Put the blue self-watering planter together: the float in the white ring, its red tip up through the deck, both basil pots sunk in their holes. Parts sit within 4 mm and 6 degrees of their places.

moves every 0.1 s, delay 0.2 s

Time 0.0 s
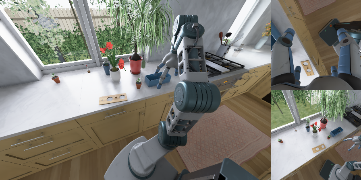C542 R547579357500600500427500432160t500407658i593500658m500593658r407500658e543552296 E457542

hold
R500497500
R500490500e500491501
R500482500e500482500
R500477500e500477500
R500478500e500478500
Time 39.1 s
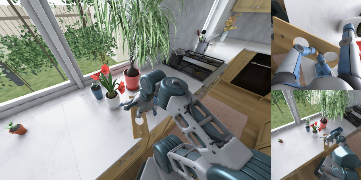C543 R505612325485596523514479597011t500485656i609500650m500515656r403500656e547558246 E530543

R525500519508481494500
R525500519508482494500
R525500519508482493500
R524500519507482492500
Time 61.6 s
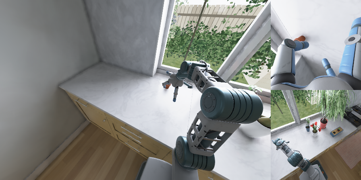C543 R569622386496590544400500491065t500458657i624500638m500543657r376500639e562553286 E530543

hold
hold
R503500507500501500500t500490500m500509500 B500500500
R508501516501502500500
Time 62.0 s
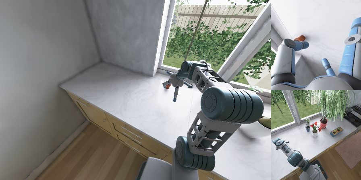C543 R569622386496590544400500491065t500458657i624500638m500543657r376500639e563553287 E530543

R513503529501504500500
R517503538502505500500
R518505542503505500500
R519507541503505500500
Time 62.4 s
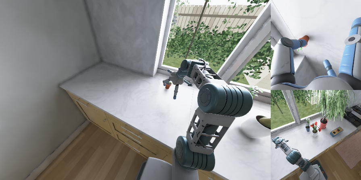C543 R574623397498589545400500496083t500449657i624500638m500551657r376500639e565556297 E530543

R516509535503505499500t500500501
R511511527502504499500
R506510517502503500500
R504509510502502500500
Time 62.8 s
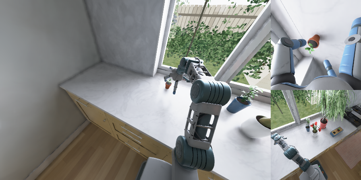C543 R581627411501588547400500502084t500448658i624500638m500551657r376500639e567564310 E530543

R502505504
hold
R500500500
hold
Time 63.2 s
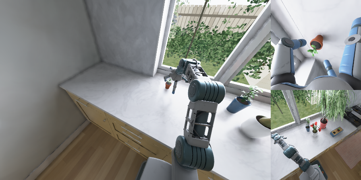C543 R582629414502588548400500504084t500448658i624500638m500551657r376500639e568566312 E530543

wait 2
R500504502
R500509505
R500515509
R500519511
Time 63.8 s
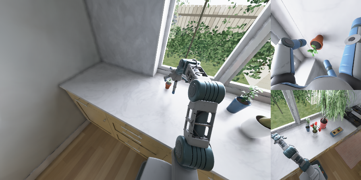C543 R582630415502587548400500504084t500448658i624500638m500551657r376500639e568567313 E530543

R500522512
R500521512
R500519510
R500515509
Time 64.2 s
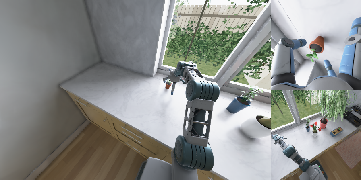C543 R582639419502588548400500504084t500448658i624500638m500551657r376500639e568571318 E530543

R500510506
R500507504
hold
hold
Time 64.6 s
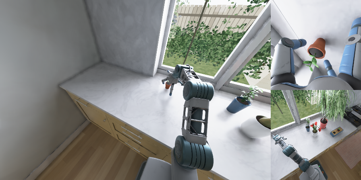C543 R582644423502588548400500504084t500448658i624500638m500551657r376500639e568575321 E530543

hold
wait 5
R501500500t500512500m500488501
hold
Rt500513500m500488500
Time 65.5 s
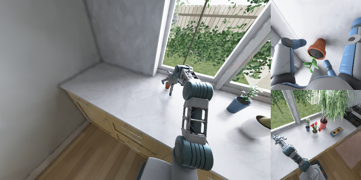C543 R582645423502587548400500504083t500449658i624500638m500551657r376500639e568575322 E530543

Rt500504499m500496499
Rt500508498i498500502m500488497r502500502
Rt500512496i494500505m500481494r505500504
Rt500515495i493500506m500478492r507500506
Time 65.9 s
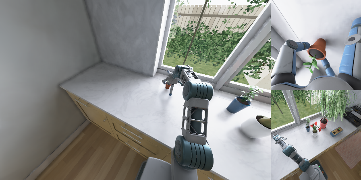C543 R582645423502587548400500504058t500462657i624500638m500539658r376500639e569575322 E530543

Ri493500506r507500505
Ri493500505r507500505
Rt500512496i493500505m500480493r507500505
Ri493500505r507500505
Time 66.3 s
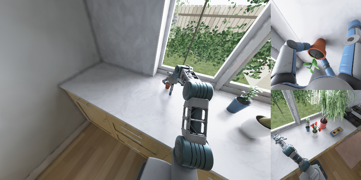C543 R582645423502587548400500504053t500465657i616500645m500537657r384500645e568575322 E530543

Ri493500505r507500505
Ri493500505r507500504
R500495499i496500502r507500504
R500488497i500500499r506500503
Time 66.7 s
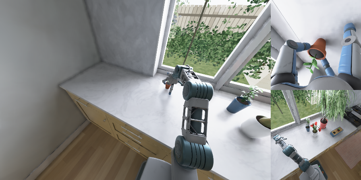C543 R582645423502587548400500504053t500465657i608500651m500537657r392500651e568575322 E530543

R498481488i503500498r506500503
R497478473i501500499m500481493r505500502
R495480459500501500500i497500502r504500502
R495485451i497500502
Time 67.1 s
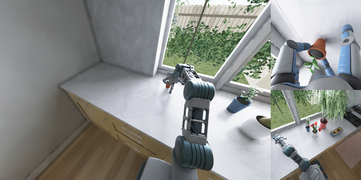C543 R581640419502587549400500504053t500465657i607500651m500537657r400500655e568569316 E530543

R494490447i497500501
R494492445499501501500
R494493444
R494494445i496500502m500480493
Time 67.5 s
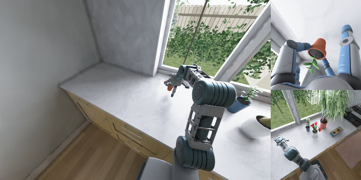C543 R579634399503587549400500505053t500465657i604500653m500537657r403500656e565556296 E530543

R494494448498501500500i494500503
R494494451
R495495458
R496496465
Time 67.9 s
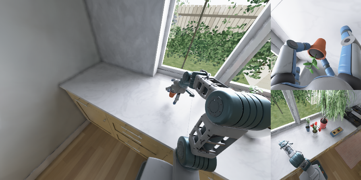C543 R576631376503587549400500507053t500465657i599500655m500537657r403500656e562551274 E530543

R497498473499501501500e493502474
R498498481e493502482
R499498489499500500500
hold
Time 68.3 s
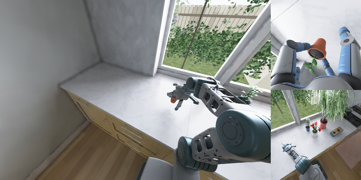C543 R575630363503587549400499508053t500465657i598500656m500537657r403500656e559552262 E530543

R500500499
hold
hold
B498500497
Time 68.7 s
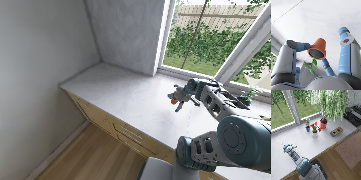C543 R575629361503588548400499508053t500465657i598500656m500537657r403500656e559552261 E530543

R500500500 B492500487
B484500474
R501499498 B477501461
B470501450
